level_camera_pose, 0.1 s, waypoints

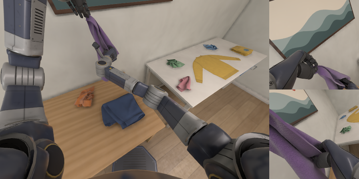R -197 324 604, -57 23 79, 80 -7 60, 0, tips 14 49 120, 19 57 126, 3 54 124, -13 50 122, -28 52 110. L -228 117 543, 8 89 45, 16 43 -89, 0, tips 18 -46 121, 23 -61 127, 3 -56 126, -13 -50 122, -28 -52 109. Base. Head 0 52. Camera 1544, 0 79 62, 100 0 0
R451581401443523579580493560000t500500500i500500500m500500500r500500500l500500500 L443529386508589545516543411000t500500500i500500500m500500500r500500500l500500500 B500500500 E500500

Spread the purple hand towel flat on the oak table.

R463579398442533575574481565000t506525485i501480491m502491496l500502500 L443530383510588547515545412000t503473484i497525489m502511494r500499500l500499500 E501500
